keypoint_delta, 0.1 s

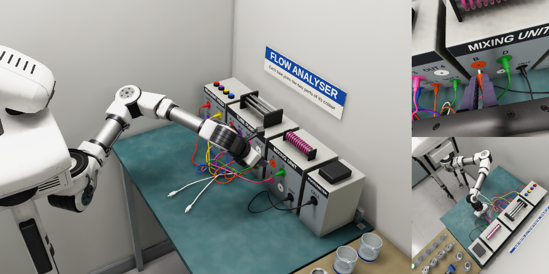R 189 878 1075, 61 71 36, 50 0 -87, 9. Base. Camera 1028, 0 58 81, 100 0 0

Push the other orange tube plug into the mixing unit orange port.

R503513502504501492496501507 B500500500
